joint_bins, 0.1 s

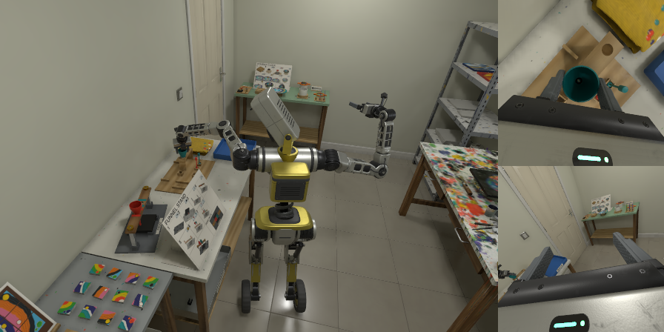R joints 20 69 53 110 -84 82 6, 361 -441 1326, 94 33 -9, 31 -94 -13, 110. L joints 97 15 108 63 99 63 -65, 508 611 922, 41 14 -90, 32 -95 0, 57. Torso joints 395. Base. Camera -1187 247 1929, 83 -4 -55, -3 -100 3

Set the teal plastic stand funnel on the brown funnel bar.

128 128 128 128 128 128 128 255 131 127 125 129 126 131 129 119 128 128 128 128
